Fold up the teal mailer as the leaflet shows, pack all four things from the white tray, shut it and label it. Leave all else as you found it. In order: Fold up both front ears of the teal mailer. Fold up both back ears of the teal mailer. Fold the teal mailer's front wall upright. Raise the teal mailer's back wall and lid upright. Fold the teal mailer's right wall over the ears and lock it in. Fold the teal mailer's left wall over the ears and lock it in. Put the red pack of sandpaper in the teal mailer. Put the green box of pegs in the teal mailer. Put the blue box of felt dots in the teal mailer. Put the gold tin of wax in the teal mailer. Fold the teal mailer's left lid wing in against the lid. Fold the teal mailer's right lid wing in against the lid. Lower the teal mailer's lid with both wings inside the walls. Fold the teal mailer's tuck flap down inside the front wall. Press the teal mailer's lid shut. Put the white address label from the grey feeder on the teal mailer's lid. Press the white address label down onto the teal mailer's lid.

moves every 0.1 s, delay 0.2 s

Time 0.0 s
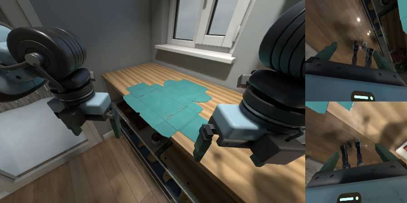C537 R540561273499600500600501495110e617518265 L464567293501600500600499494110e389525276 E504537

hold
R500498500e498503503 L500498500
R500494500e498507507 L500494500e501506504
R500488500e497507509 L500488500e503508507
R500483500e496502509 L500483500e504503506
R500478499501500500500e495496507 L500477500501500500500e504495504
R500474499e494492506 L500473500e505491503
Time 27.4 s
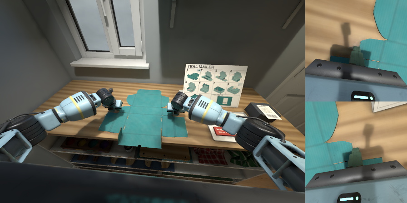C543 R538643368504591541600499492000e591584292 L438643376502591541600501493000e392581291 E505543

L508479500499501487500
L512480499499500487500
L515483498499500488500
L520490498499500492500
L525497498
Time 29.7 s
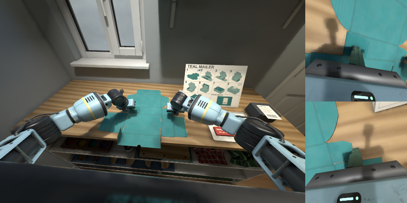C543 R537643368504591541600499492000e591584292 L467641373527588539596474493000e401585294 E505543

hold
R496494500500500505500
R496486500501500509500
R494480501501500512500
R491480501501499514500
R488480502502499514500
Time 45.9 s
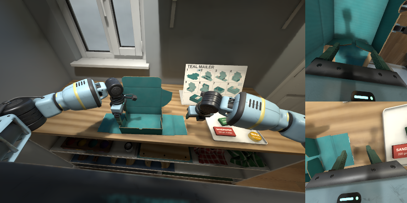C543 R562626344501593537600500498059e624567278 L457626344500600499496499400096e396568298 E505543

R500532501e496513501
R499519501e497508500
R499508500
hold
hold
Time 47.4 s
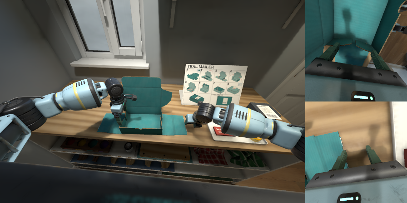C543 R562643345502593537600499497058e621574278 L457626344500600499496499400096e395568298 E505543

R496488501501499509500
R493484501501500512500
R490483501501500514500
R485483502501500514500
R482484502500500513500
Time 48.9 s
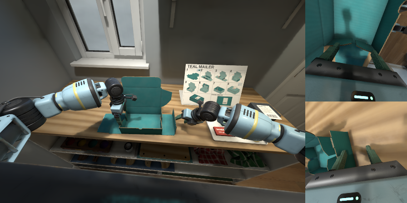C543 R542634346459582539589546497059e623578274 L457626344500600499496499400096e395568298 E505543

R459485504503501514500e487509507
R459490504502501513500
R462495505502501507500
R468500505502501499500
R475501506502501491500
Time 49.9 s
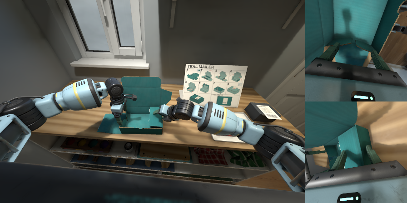C543 R509627349455576547585552497060e602584287 L457626344500600499496499400096e396568298 E505543

R498512507501500482500
R500510506502500483500
R501508505502501483500
R502506505501501485500
R502503503501500491500
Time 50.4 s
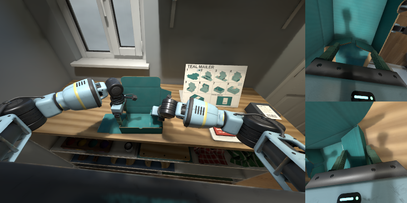C543 R508631351483585550598521497060e589579295 L458626344500600499496499400096e396568298 E505543

hold
hold
hold
R506507509500498496478
R511513516501496492500
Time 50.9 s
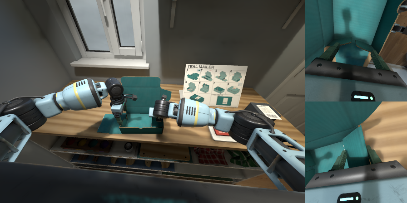C543 R508633352495585552600507497060e583578297 L458626344500600499496499400096e396568298 E505543

R509517515
R504515510
R502510505500500499500
hold
R500502500
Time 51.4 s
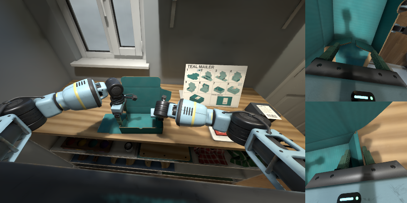C543 R511638357499585553600501501038e582579297 L458626344500600499496499400096e396568298 E505543

hold
R500502500500500500470
R502501501
R504501501e504496501
R507501501
R505502501
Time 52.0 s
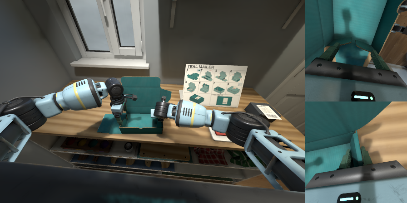C543 R511639358499585553600500501027e582580297 L458626344501600499496499400096e396568298 E505543

R502502500499500499497
hold
hold
R502507501
R502512501
R502517501
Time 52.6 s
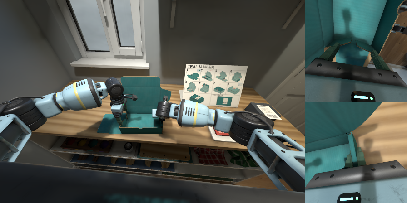C543 R513639358499585553600501501009e584579297 L458626344501600499496499400096e396568298 E505543

R502521501
R503521500499500499504
hold
hold
hold
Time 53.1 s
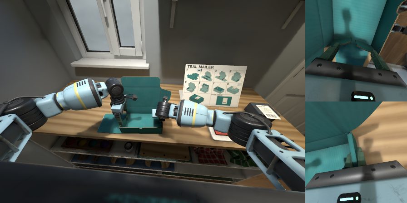C543 R513640359499585553600501501010e583580297 L458626345501600498496498400096e396568299 E505543

hold
hold
R502517501501500499510
R502517501501500499507
hold
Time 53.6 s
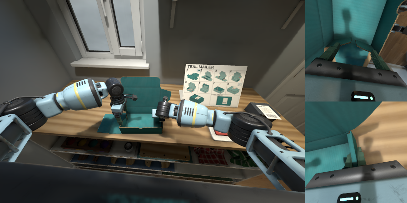C543 R513640358499585552600501501009e583580297 L458626345500600498496498400095e396568299 E505543

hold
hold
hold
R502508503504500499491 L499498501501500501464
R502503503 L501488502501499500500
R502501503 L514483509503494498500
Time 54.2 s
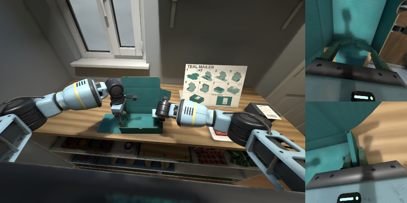C543 R513641358499587550600501501016e583580297 L458626344500600498496498400095e396568299 E505543

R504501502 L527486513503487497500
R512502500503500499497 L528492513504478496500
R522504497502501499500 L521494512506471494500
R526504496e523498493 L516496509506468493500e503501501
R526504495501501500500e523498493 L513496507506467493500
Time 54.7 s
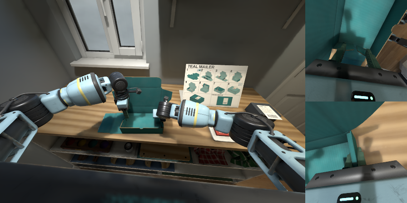C543 R516640357500586552600500501009e585579296 L466619348504600503515503401059e401566301 E505543

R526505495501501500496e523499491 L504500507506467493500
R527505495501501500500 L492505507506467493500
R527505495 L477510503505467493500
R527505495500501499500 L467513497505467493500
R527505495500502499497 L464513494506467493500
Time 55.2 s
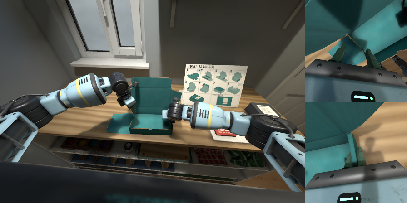C543 R529640355500585553600500498009e597578292 L469617353509597520570508429059e399568300 E505543

R528505495 L465513494506468493500
R529505495500501500500 L467518495505471494500
R528505495500501500500e520496489 L470525496504477496500
R528505495500502499500 L480538498502487498500
R528505496 L490547500e499514492
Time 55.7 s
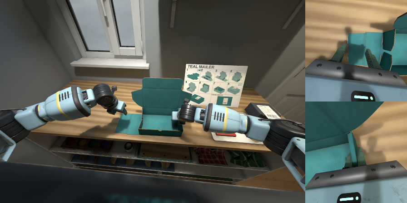C543 R544640353502585553600501496009e609577287 L451624350505593535598502482059e385573287 E505543

R527505496500501499500 L497540500e503511497
R526505496500501500500 L501526500
R517509496500501500500 L502514499
R508512498 L501505500
R503513499
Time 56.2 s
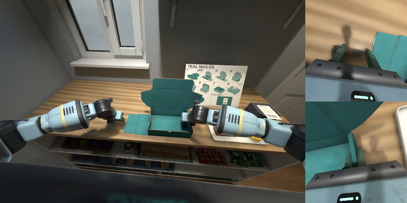C543 R557640351503585553600500494009e618574280 L445643350502593538600500493059e383579283 E505543

L500504500499500500500
hold
hold
L512503499
L522502498
L522502498
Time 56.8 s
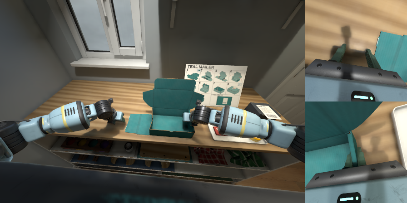C543 R558640351503585553600501493009e619575280 L446643350503592538600500493059e383580283 E505543

hold
hold
hold
L503496502499500496500
L503489502499501492500
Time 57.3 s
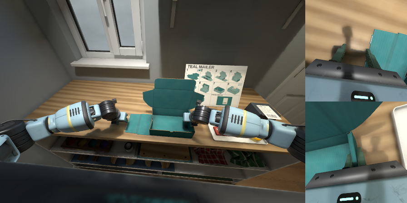C543 R559640351503585553600501493009e619575280 L451643349502593538600500494058e387581286 E505543

L505483502500501489500
L508482501499500487500
L512483500499500487500
L516484500499500488500
L520486500499500490500
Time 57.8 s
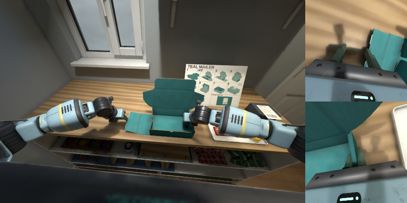C543 R559640351503585553600501493009e620575280 L452637349516592536599485493058e383579283 E505543

L523490499499500491500
L523501499499500492500
L521511499499500493500
L523514499499500491500e506509502
L526509499499500489500
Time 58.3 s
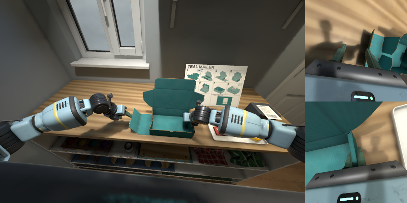C543 R559640351503585553600501493009e619575280 L461631349533588535594467494059e382579282 E505543

L530500499500500489500
L536492498501500488500
L538485498501499487500
L538482498501499487500
L541484499501499486500
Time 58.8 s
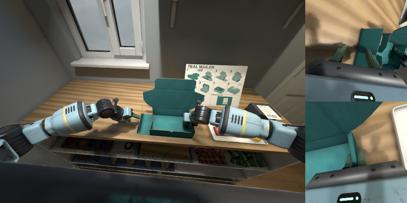C543 R559640351503585553600501493009e620575280 L475633348549580536586450494059e386584283 E505543

L542490499500499487500
L538496500501499493500
L532499502502499500500e523508512
L526502503503499509500
L520503504503498515500
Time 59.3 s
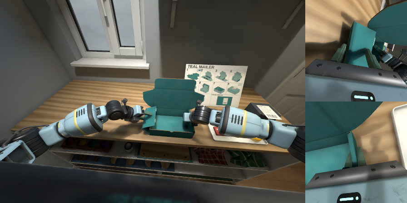C543 R559640351503585553600501493009e620575280 L496626347564567538573432495059e395592286 E505543

L513507506503498518500
L506510507504499519500
L502512507504499519500
L502512507503499519500
L502510506503499518500
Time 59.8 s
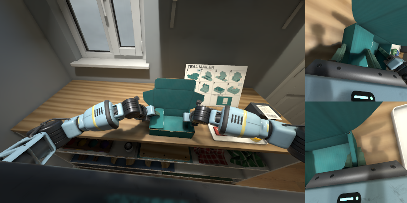C543 R559640351503585553600501493009e619575280 L505628348545578544588453493059e409591295 E505543

L501509505504499518500e524491513
L499508505504499517500
L499505505503499515500
L500503503502500509500
hold
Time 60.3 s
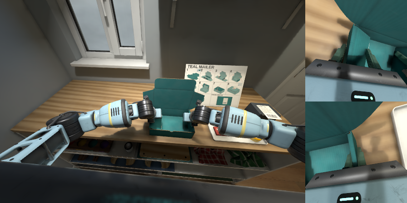C543 R559640351503585553600501493009e619575280 L505632351517585550599485493059e422587302 E505543

hold
hold
L495508505500499504478
L490514510502499507500
L492517510502500506500
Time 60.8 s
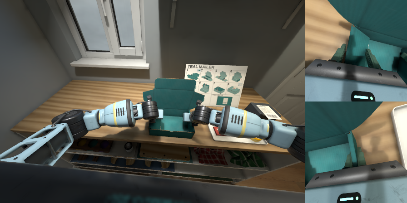C543 R559640351503585553600501493009e619575280 L505633351510585552599493493058e425587303 E505543

L496516509
L499511505
hold
hold
L498501501500500500469
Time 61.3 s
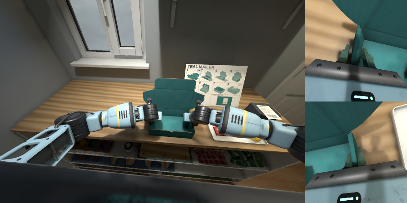C543 R559640351503585553600501493009e619575280 L502639354504585553600500493038e426588303 E505543

L496501502
L492501503
L492502503
L497503502
hold
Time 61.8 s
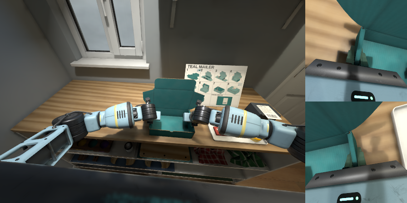C543 R559640351503585553600501493009e620575280 L500639355505585553600499493009e424588302 E505543

hold
L498508502500500501497
L498513502
L498518502
L498522502499500500504
L498522502
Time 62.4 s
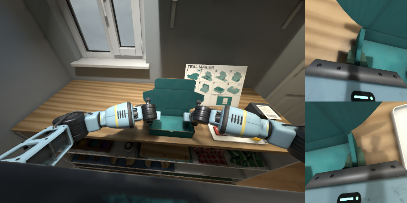C543 R559640352503585553600501493009e619575281 L500639355504585553600500493009e425588303 E505543

hold
L498520502
L498519502501500501500
hold
L498519502
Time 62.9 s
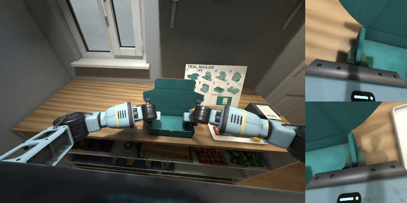C543 R559640352503585553600501493009e619575281 L500640355504585552600499493009e425589303 E505543

hold
hold
L498519502501500501510
L498519502501500501507
hold
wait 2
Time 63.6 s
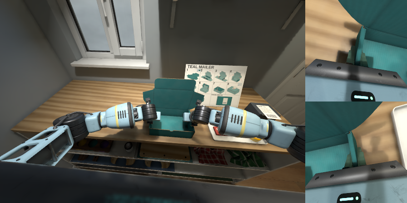C543 R559640352503585553600501493009e619575281 L500640355504585552600500493009e425589303 E505543

L498517503502500500500
hold
hold
R502506499500500499508 L498509504e498500499
R502498498 L498499502
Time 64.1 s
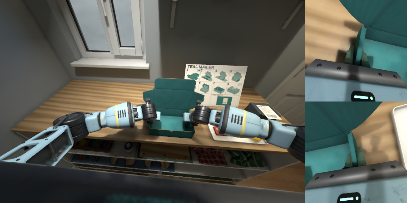C543 R559640351503585553600501493009e619575281 L500641354504586550600499493016e425589303 E505543

R501482490499500499500 L497482492
R499466481499499500500 L497465481
R497460476496500501500e511477495 L495457474502500498500
R500466476491500501500 L490462473499500497500
R514472485489500501500 L474472481497501494500e463488493
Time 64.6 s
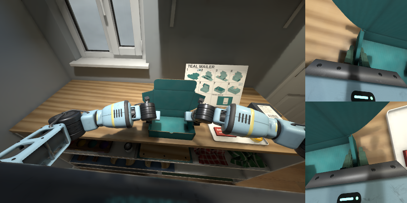C544 R559631346504586552600500493017e622571277 L499632349504585552600500493016e422586302 E505543

R532479493489501500500 L455482489496500491500e443489482
R552488502489503498500 L435490494495498491495e429489469
R500501500500500500500 L500500499500500500500
R502500500
R504501500500500498507
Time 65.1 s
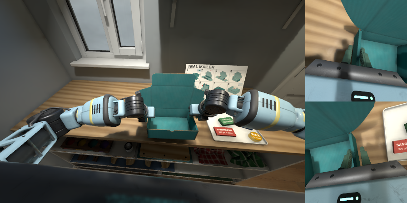C543 R558617339496591541600505497024e627563276 L496617341517584551598486489023e411582301 E505543

hold
hold
hold
R506510509 L500510508
R509515516 L501516516
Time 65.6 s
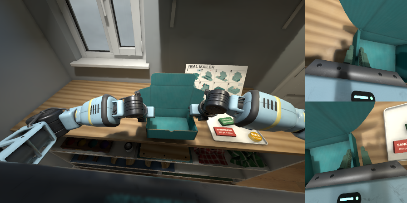C543 R557616338495591541600506499028e627563276 L496616340518584551598485489018e410582300 E505543

R510520519 L502521520
R510522519 L502522519
R509522514 L501521513
R507518508 L499519508e503503500
R506514503 L497515504
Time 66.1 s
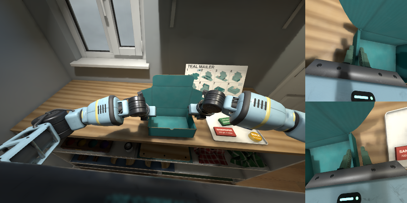C543 R559623345495591541600506499028e624566277 L498623347518584551598485489018e413584300 E505543

R504511501e499501501 L496511502
R500507502 L498508500
R496507502 L499508500
R496506502
R498502501 L500503501
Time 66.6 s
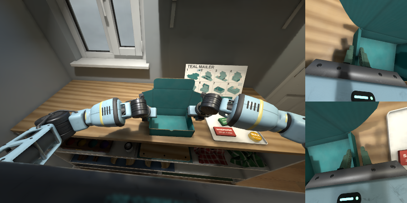C543 R560628348496591541600506498027e623567279 L499628349519584552598485489017e414585301 E505543

hold
hold
hold
hold
R499502500
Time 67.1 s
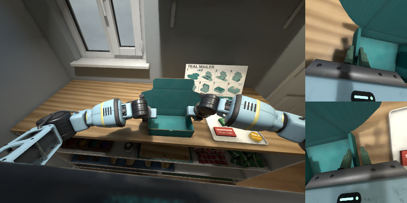C543 R559629348496591541600505498027e622568279 L498629349517584551598486489016e414586300 E505543

R499503499 L500501499
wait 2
L500501500
hold
R500497499 L500497499500500500507
R499485496 L501486496
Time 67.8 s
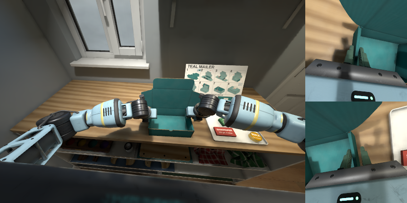C543 R558630347496591541600505498027e622568279 L498629349517584551598486489016e414586300 E505543

R502473494 L498475493
R513469493498501500500 L487470490
R526474494495501499500 L475473488499500499500
R538483496493500499500 L463482489498499496500
R546492498492500498500e516487483 L454491490496499494500e450490477
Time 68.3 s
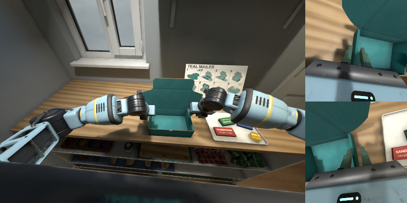C543 R562619345497592539600504497027e625564277 L495618345518584551598486489023e412582301 E505543

R548495500492501498500e514489484 L450493491496499493500e446488470
R548495500493501498500e512492485 L449491492496499492500e447486465
R548496499e513494483 L449494491496499492500e450485460
R543496499498500499500 L449493491496499492500e453481457
R524498499 L451492491496499493500
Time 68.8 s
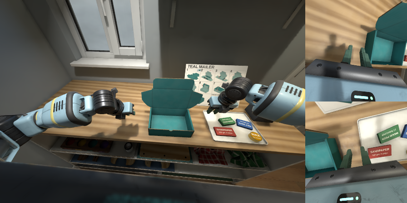C543 R587614345500596527600500496027e633558269 L469613340527584546596473492023e386576287 E505543

R507500500 L451493491496499493500
R500500501 L452493492496499493500
L458494493497499494500
L477497496
L493499499500500499500
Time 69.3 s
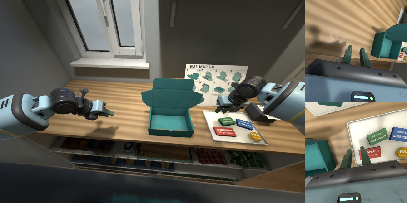C543 R596613345501597526600500497027e636556264 L443608335538583541592460496023e365565263 E505543

hold
hold
hold
hold
R500499500
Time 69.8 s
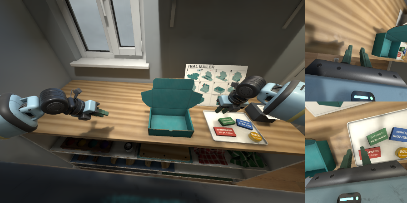C543 R596613345501597526600500496027e636556264 L439608334540582541591458497023e362561257 E505543

R500499500
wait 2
B500499500
B499495500
B499488499
B498480499
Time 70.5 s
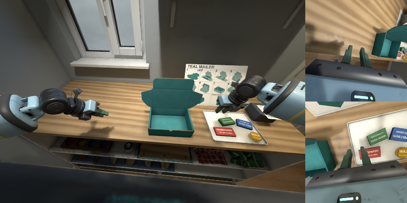C543 R596613345501597526600500496027e636556265 L439608334540582541591458497023e362561257 E505543

B497473499
B496469499
R501500499 B496468498
B496469498
B497472499
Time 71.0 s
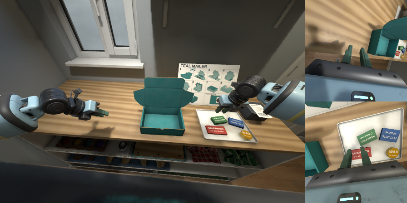C543 R596613345501597526600500496027e634556265 L439608334540582541591458497023e360561257 E505543

L499500500 B498477499
B498483499
B499491499
hold
hold
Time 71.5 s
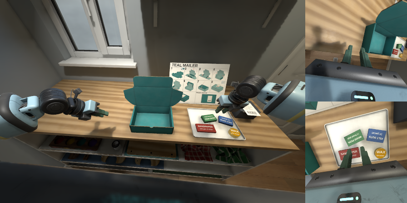C543 R596613345501597526600500497027e635556265 L439608334539582541591458497023e361561257 E505543

hold
hold
hold
hold
hold
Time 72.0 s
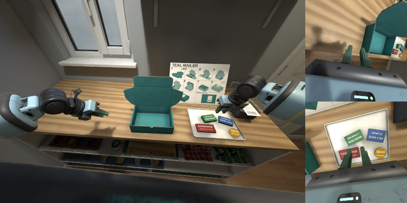C543 R596613345501597526600500496027e636556264 L439608334540582541591458497023e362561257 E505543

hold
R493505497499510501540
R487510494497522503540
R487510494497528504540
R490507495497531504527
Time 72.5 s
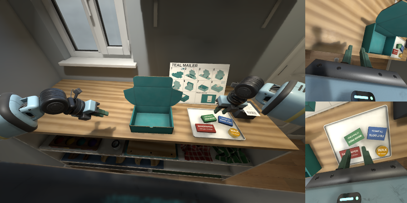C543 R594614344503597525599501486041e636557265 L439608334539582541591458497023e362561257 E505543

R491506496496533505500
R492507496496534505500e492502510
R492507496496533505500
R491505496496533505500
R491507495496533504500
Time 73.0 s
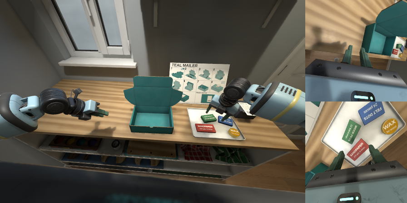C543 R589618341506599515573505432075e632560270 L439608334540582541591458497023e362561257 E505543

R492506496496533504500
R492506496496533505500
R491507496497532505500e496504504
R487510493497527504500e497504504
R483512492498521503500
